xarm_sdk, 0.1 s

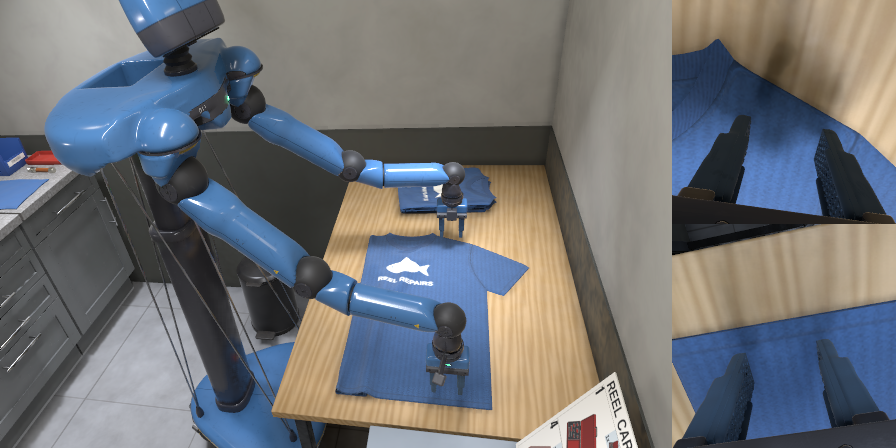R 668 -313 47, 0 0 -100, -100 0 0, 50. L 669 309 48, 0 0 -100, 100 1 0, 51. Base. Camera 673 -1120 1096, -22 79 -57, 98 19 -11
right.set_servo_cartesian([667.6, -312.9, 47.3, 179.9, 0.1, -90.2])
right.set_gripper_position(454)
left.set_servo_cartesian([668.5, 308.5, 48.3, -179.8, 0.2, 90.3])
left.set_gripper_position(459)
base.move(0.0, 0.0, 0.0)

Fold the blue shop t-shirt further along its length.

right.set_servo_cartesian([667.9, -312.9, 45.9, 180.0, 0.1, -90.2])
left.set_servo_cartesian([668.8, 308.5, 46.9, -179.8, 0.3, 90.3])
base.move(-0.1, -0.1, 0.0)
